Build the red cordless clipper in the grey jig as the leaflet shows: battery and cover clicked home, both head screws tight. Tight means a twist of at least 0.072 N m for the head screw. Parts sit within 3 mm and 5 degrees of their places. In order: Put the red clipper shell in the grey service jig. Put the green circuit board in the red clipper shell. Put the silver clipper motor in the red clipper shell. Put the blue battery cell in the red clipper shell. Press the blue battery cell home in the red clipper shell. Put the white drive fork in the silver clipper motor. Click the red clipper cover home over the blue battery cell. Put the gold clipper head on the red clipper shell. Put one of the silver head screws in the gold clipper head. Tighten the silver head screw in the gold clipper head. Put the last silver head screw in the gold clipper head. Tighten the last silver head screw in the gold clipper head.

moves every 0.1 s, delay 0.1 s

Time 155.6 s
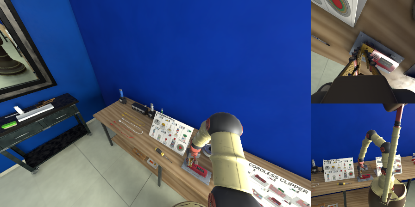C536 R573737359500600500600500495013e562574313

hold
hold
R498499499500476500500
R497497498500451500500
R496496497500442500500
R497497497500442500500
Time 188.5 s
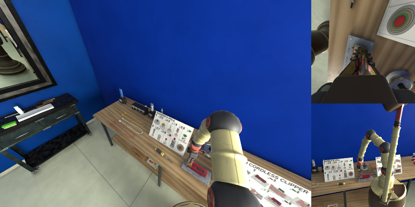C536 R575736363500600500550500587008e563575316

R502499501500558499500
R503499501500558499500
R503499500500559499500
R503499500500559499500
R503499499500559499500
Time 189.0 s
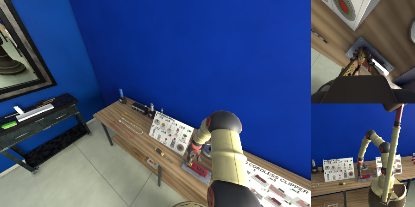C536 R577736364500600500600500505008e563575316

R503499498501559499500
R503499498501559499500
R503499497500559499500
R502499496500558500500
R502499495500558499500
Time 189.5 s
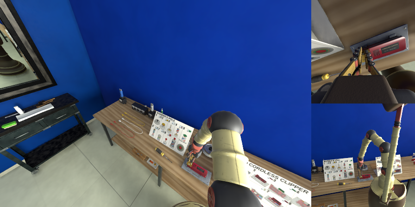C536 R578736363500600500539500408008e565575315

R501499495500559499500
R500499495500559499500
R500499495499558499500
R499499495499558500500
R498499495500559500500
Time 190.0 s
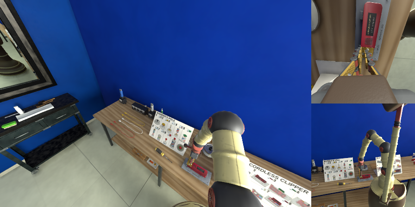C536 R578736362500600500434500425008e565574314

R498499496500559499500
R497499496500555499500
R498499497500534500500
R500499498500512500500
R500499498
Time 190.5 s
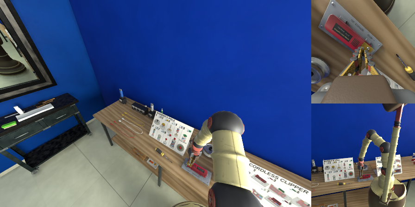C536 R577736361500600501401500490008e564574314

hold
R500499498499500500510
R501499498499500500506
hold
hold
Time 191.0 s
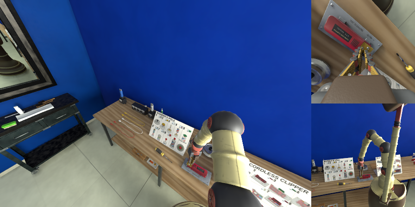C536 R577736361500600500400500491010e564574314

hold
hold
R499499499
hold
hold
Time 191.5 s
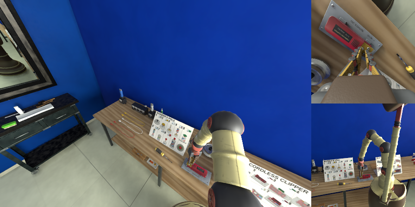C536 R577736361500600500400500491013e564574315

hold
hold
R499497499
R499496499501495500500
R501496499501475500500
R502497499500453500500
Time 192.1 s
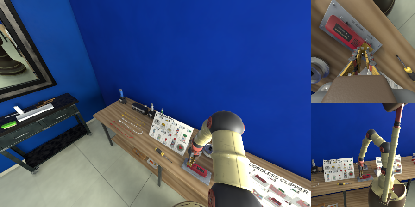C536 R577736361500600500402500483014e564574314

R502498500500443500500
R502499501500441501500
R502499502500441501500
R501498503500441500500
R500498502500441500500
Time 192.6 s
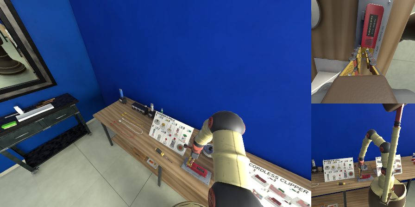C536 R578736362500600500468500405014e564574314

R499498502500442500500
R499499502500442500500
R498499502500441501500
R497499501500441501500
R497498501500441500500
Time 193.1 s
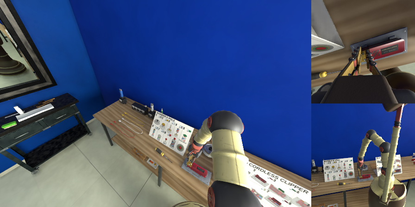C536 R578736364500600500579500438014e564574315

R497498500500441500500
R496498499500441501500
R496499498500441501500
R497499498500442500500
R497498497501442500500
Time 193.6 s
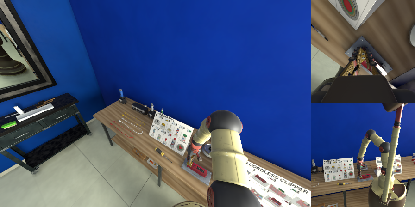C536 R576736364500600500590500543014e563574316

R497498497500441501500
R498498497500441501500
R498499497500445500500
R499500497500466500500
R499501498500488500486
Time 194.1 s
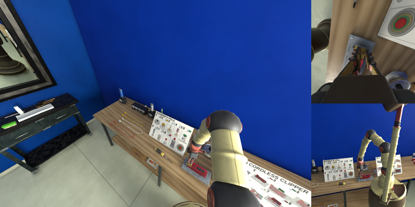C536 R575736363500600500519500598014e562574315

hold
hold
hold
hold
hold
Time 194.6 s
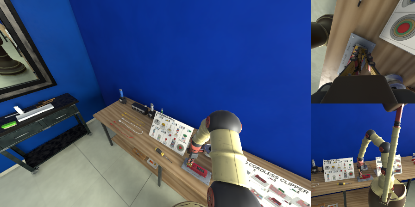C536 R575736363500600500514500599008e563574316

hold
hold
hold
hold
R500499500500524500500
R501499501500548500500
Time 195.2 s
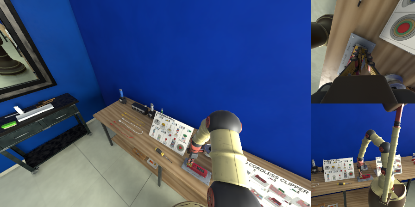C536 R575736363500600500528500596008e563574316

R501499501500556500500
R502499501500557499500
R502499500500557499500
R503499500500557499500
R503499499500557499500
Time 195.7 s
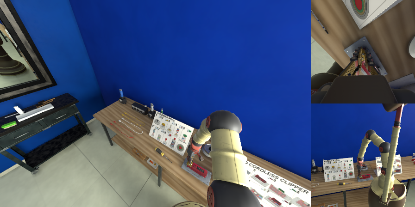C536 R576736364500600500598500521008e564575316

R503499499500557499500
R503499498500557499500
R503499497500557499500
R502499497500556499500
R502499496500556499500
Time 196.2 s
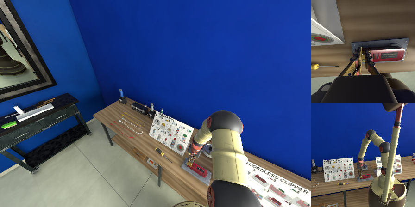C536 R578736363500600500564500423008e564575316

R501499496500557499500
R501499495500557499500
R500499495500557499500
R500499495500557499500
R499499495499556500500
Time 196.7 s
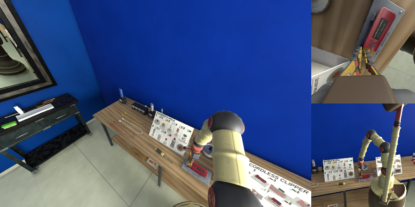C536 R578736362500600501473501404008e565574315

R498499496499556500500
R498499496500557499500
R497499496500554499500
R498499497500534500500
hold
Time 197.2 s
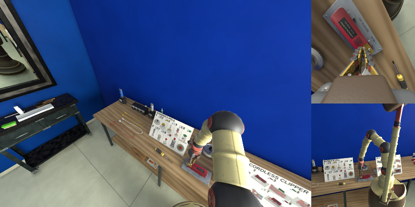C536 R577736361500600500404500471008e564574314

hold
R500499498500500500500
hold
R500499498500500500510
R500499498500499500506
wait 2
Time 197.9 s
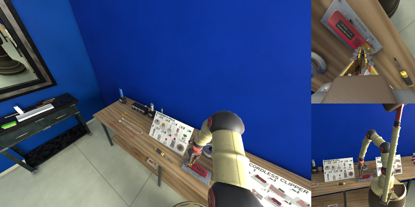C536 R577736361500600500403500475008e564574314

hold
hold
hold
hold
R500498499
R500496499500496500500
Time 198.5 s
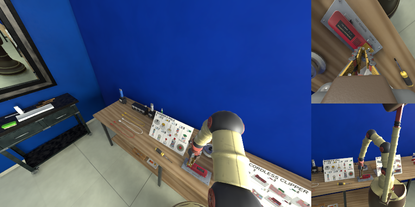C536 R577736361500600500403500475013e564574314

R501496499500475500500
R502497500500453500500
R502498501500443500500
R502498502500442501500
R501498502500442501500
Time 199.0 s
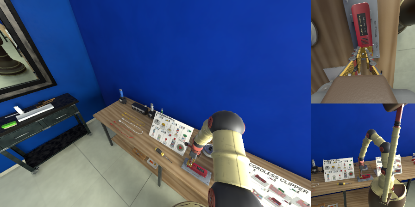C536 R578736361500600500442500419014e564574314

R500498503500441500500
R499499503500441500500
R499499502500441501500
R499498502500442501500
R498498502501442500500
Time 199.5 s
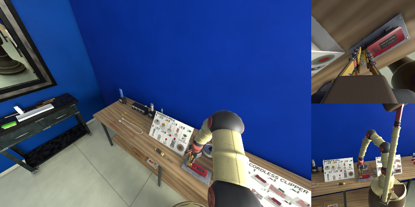C536 R578736363500600500556500417014e564574315

R497498501501441500500
R496499500500441500500
R496498500500442500500
R496499499500446501500
R498501499500466500500
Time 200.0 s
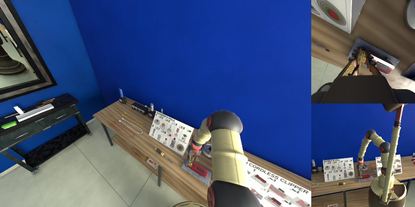C536 R577736364500600500600500502014e563574316

R500504499500488500487
hold
hold
hold
hold
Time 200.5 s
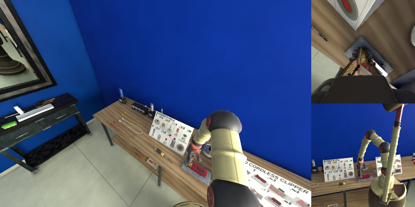C536 R576737364500600500598500522009e564575317

hold
hold
hold
hold
hold
R501499499500525500500
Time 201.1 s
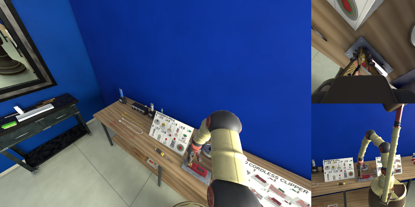C536 R576737364500600500598500522008e564575317

R502499499500549499500
R503499498500558499500
R503499497500559499500
R503499496500559499500
R503499496500558499500
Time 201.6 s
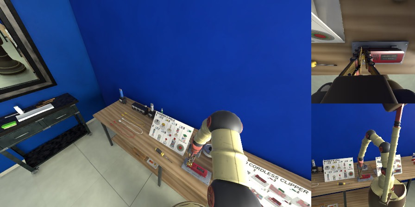C536 R578737364500600500576500435008e564575316

R502499495500558500500
R501499495500555499500
R501499496499534499500
R500499497499512500500
hold
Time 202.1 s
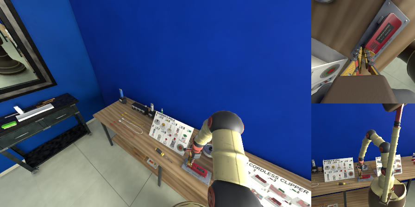C536 R579737363500600500501500400008e565575315

hold
R500499498500499500510
R501499498500499500506
hold
hold
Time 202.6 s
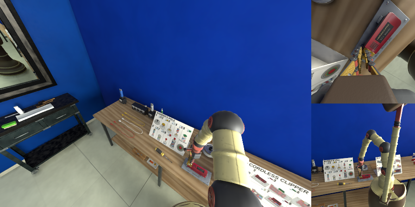C536 R579737363500600501500501400013e565575315

R500500498
hold
hold
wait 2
R499498500500474500500
R498497502500450500500
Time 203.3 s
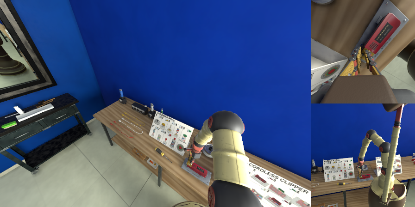C536 R579736363500600500515500401013e565575316

R498497503500441500500
R498498502500441500500
R497498501501441500500
R496498501501441500500
R496499500500442500500
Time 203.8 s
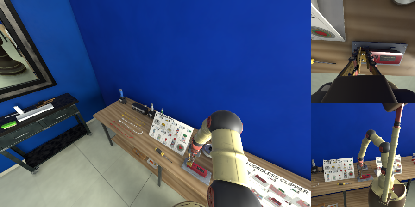C536 R577736364500600500592500460014e564575316

R496501499500446500500
R498501499500466501500
R499500499500488500486
hold
hold
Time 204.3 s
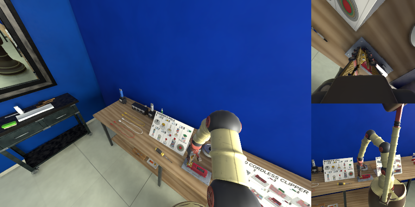C536 R576737365500600500597500522014e563575316

hold
hold
hold
hold
hold
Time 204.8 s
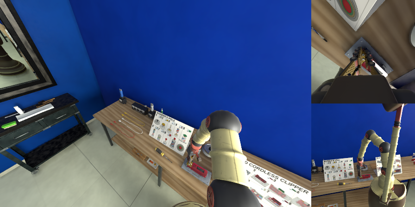C536 R576737364500600500598500522008e563575316

hold
hold
R502499498500525500500
R503499497500550500500
R503499497500559500500
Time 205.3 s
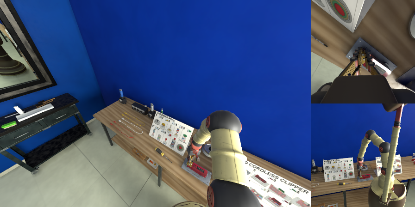C536 R577737364500600501600500497008e564575316

R503499496499559500500
R502499495499559500500
R502499495500560499500
R501499495500560499500
R500499495500555500500
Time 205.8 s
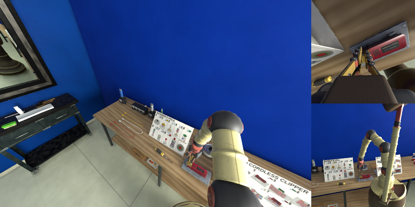C536 R578737363500600501531500405008e565575316

R499499496500534500500
hold
R499499499499502500500
hold
hold
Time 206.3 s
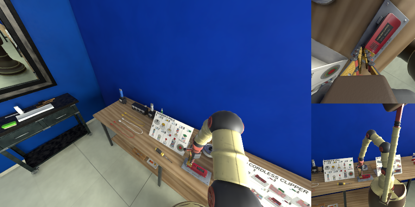C536 R578737363500600500500500400008e565575316

R499499498500499500510
R499499499500499500506
hold
hold
hold
hold
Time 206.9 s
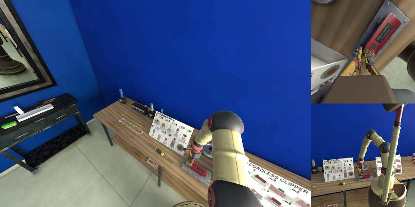C536 R578737363500600500501500400012e565575316

hold
hold
R499498500500476500500
R498497501500451500500
R498497502501442500500
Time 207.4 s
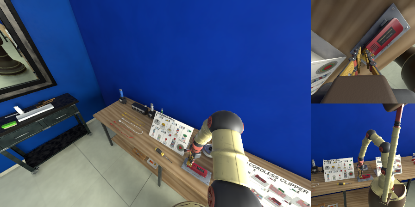C536 R578736363500600500536500407014e564575316

R498497502501441501500
R497498501500441501500
R497498501500441500500
R496500500500441500500
R496501500500446500500
